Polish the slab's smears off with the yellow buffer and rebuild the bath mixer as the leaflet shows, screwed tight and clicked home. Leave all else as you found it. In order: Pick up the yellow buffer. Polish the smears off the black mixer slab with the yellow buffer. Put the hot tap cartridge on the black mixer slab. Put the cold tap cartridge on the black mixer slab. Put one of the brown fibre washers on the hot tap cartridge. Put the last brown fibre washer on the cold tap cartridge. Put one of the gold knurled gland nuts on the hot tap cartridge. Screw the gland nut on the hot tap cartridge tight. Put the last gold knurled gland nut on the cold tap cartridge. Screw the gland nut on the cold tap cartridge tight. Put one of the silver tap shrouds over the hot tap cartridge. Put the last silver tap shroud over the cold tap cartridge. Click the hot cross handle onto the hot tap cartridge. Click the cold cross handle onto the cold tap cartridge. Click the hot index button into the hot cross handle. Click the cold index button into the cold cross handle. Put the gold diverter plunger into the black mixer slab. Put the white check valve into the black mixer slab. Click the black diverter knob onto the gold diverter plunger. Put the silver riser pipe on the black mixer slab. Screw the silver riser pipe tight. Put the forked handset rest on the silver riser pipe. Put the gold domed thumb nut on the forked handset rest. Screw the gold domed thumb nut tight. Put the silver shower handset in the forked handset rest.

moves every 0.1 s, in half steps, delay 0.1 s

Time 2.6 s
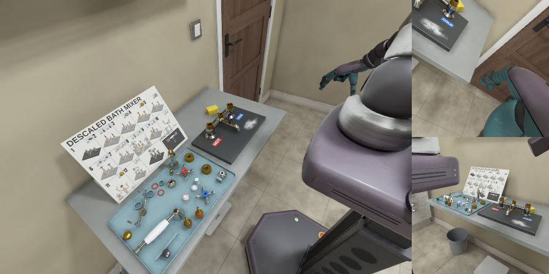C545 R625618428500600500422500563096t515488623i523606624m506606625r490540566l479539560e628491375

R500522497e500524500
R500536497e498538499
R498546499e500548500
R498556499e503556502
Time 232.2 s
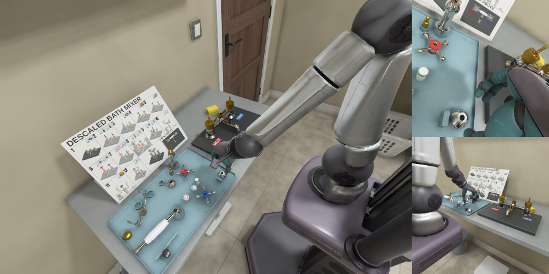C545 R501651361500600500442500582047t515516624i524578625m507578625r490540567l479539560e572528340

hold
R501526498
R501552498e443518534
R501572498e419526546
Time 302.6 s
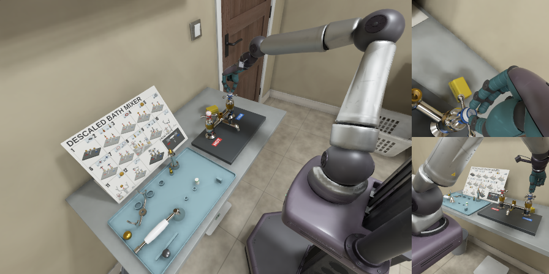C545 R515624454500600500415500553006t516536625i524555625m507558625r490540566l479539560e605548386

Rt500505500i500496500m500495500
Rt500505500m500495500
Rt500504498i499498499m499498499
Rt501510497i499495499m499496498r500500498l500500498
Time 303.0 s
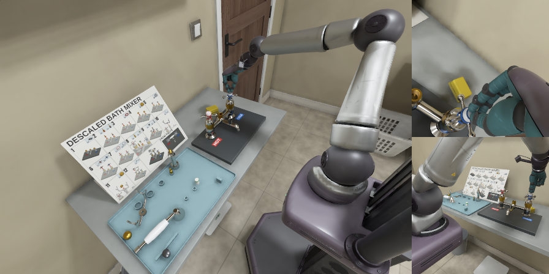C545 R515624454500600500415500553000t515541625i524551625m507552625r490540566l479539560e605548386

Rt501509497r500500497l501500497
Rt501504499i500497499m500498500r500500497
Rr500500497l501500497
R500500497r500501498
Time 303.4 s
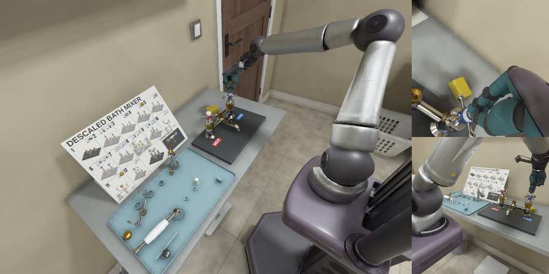C545 R515624454500600500415500553000t515542624i524549625m506551625r490540563l479539557e605548386

R500506497t501504499i499500500l500501499
R502514497i500501500r500501500
R504520495t501505499r499500501l500500501
R505520496
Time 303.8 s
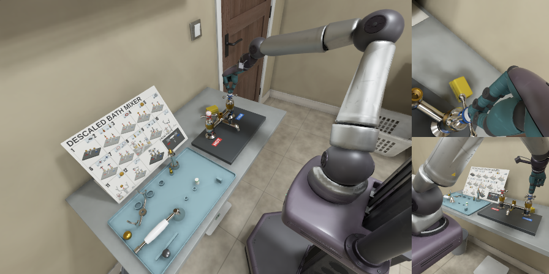C545 R515626454500600500415500553000t514541625i523548625m506551625r490541561l479540555e604548386

R506522495t501506498i500499499m500499499
R509526495t501510497i499498499m500497499
R509526495t502511496i499497499r500501499l500501499
Rt502512496m500496499r500501498l500501498
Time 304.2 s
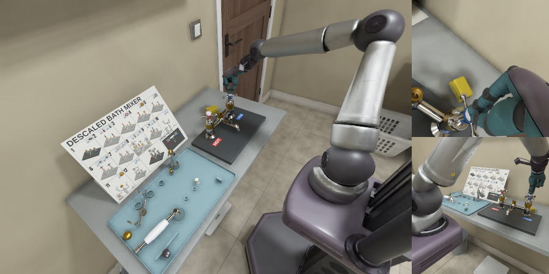C545 R515627453499600501415498553000t514541625i523548625m506550624r490541562l479540556e605548386

Rt502513496i499496499r500501497
Rt502514495i499495498m499496498l500501498
Rt502515495m499495498r500501498l500501498
Rt502516494i498494497r500501498l500501498
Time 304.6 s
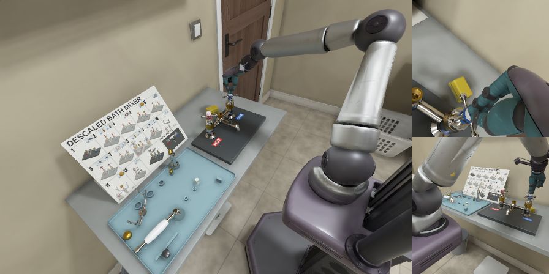C545 R515626453498600501415498553000t514541625i524549625m506550624r490542559l478541554e605548386

R493518482496494495500t502513495i498496498m500498498r500500499l500500499
R471498462498482496500t501499498i500507500m501508500r500499503l500500502
R443484430498468496500t501484500i501519501m501520501r500499504l501498505
R416472399498456499500t501478500i501520501m500520501l501497505
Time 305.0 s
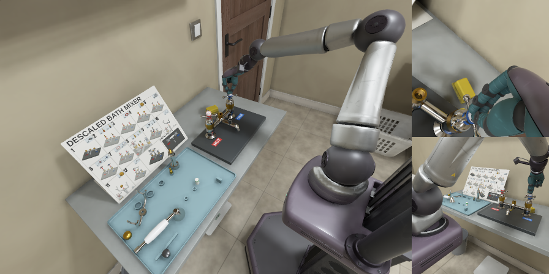C545 R513627451499600500413499548000t514542623i524552625m506554624r490541560l478541554e605549386

R404464385500450500500t500481501i500517500m500516501r500500502
R402468378500446500500m500507500r500500502l501499502e474512520
R402474376500444500500t500497500r500500502e467518530
R402480376500444500500r500500502l500500501e456522534
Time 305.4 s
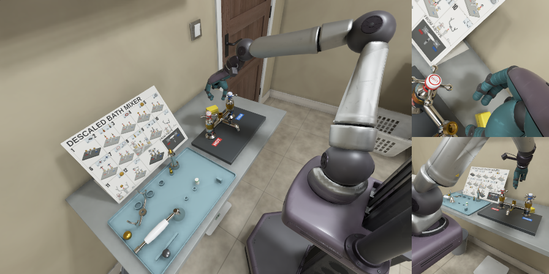C545 R497621432500600500402500521037t515521624i524573625m506573625r490541563l479538558e601549388

R402486376500444500500r500500502l500501501e445526535
R400494374500444500500
R400502374500444500500r500499501
R400508374500444500500r500499501
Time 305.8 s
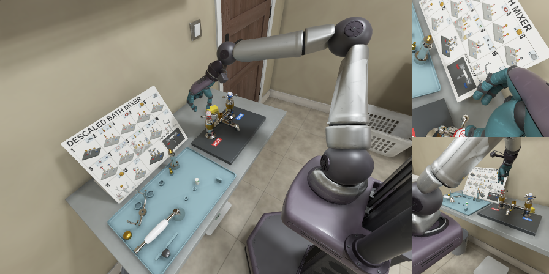C545 R480619411500600500401500488038t515520624i524573625m506573625r490541565l479539559e593553394

R400514377499444502500
R400518377499444502500
R404522380499444502500e383558523
R407524382500444500500e378562514
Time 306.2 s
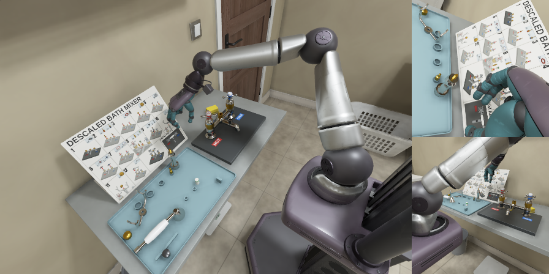C545 R463622390500600500410500456038t515520624i524573625m506573625r490540566l479539560e576559399

R424532403500454500500
R450544434500472500500
R476544466
R493530487
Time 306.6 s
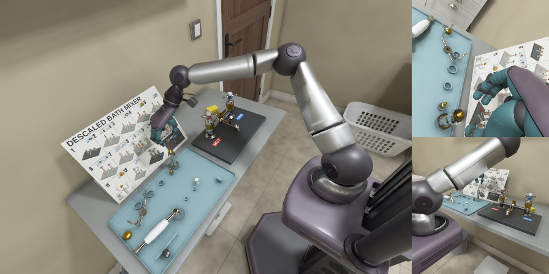C545 R450628375501600500423501436038t515520624i524573625m506573625r490540566l479539560e558568400

hold
hold
hold
hold
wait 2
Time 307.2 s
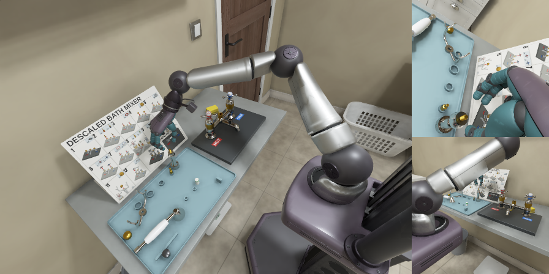C545 R449631374500600500423500436038t515520624i524573625m506573625r490540566l479539560e556570400

R504498501
hold
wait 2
R502526501
R502552501
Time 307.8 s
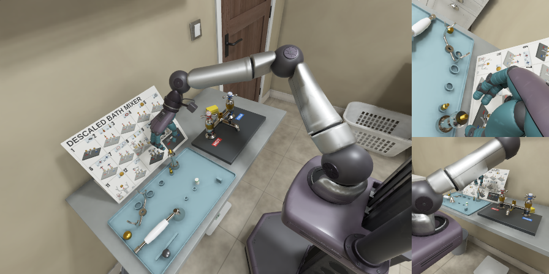C545 R450631374500600500423500436038t515520624i524573625m506573625r490540566l479539560e556570401

R503574500500498500500
R503576500
R503564500
R503546500
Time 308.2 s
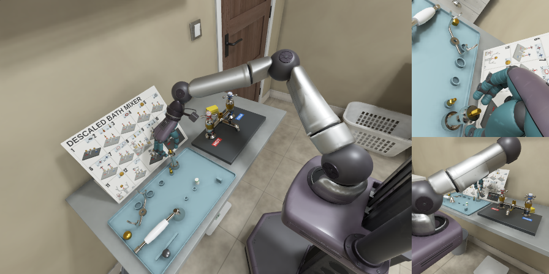C545 R450643374500600500424500435038t515520624i524573625m506573625r490540566l479539560e555574402

R503526500
R503510500
hold
hold
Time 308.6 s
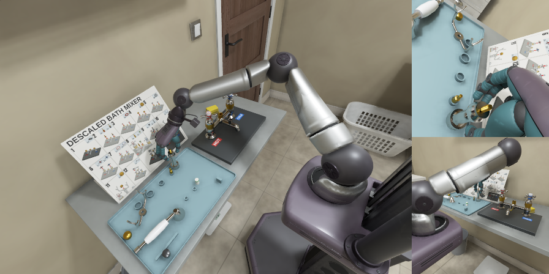C545 R450647374500600500424500435038t515520624i524573625m506573625r490540566l479539560e554577403

Rt500505500i500495500m500495500
hold
Ri500495500m500495500
Rt500504500i500495500m500495500
Ri500494500m500495500
